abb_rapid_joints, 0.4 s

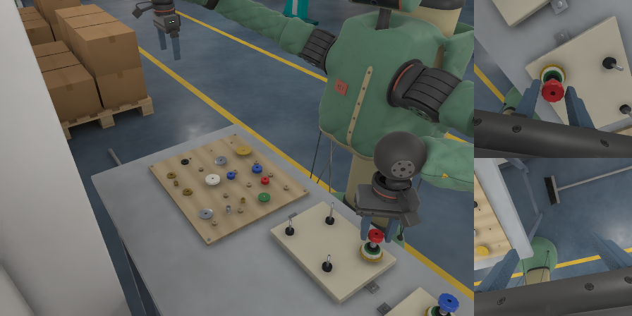R joints 125 64 -100 111 -68 104 -131, 645 -367 1091, 0 0 -100, 0 -100 0, 110. L joints 134 84 -123 128 100 -96 93, 542 466 909, 0 0 -100, 76 -65 0, 39. Torso joints 466. Camera 1048 765 1497, -40 -70 -59, -86 52 -3
T_ROB_R: MoveAbsJ [125.1,63.5,-100.1,111.5,-67.7,103.9,-130.6], vmax, fine, tool0;
T_ROB_R: g_MoveTo 110.0;
T_ROB_L: MoveAbsJ [134.0,83.9,-122.9,127.7,99.8,-95.8,92.8], vmax, fine, tool0;
T_ROB_L: g_MoveTo 38.7;
Set_torso [465.6];

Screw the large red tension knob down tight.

T_ROB_L: MoveAbsJ [132.6,84.0,-121.4,127.7,99.8,-96.0,116.8], vmax, fine, tool0;
T_ROB_L: g_MoveTo 19.7;
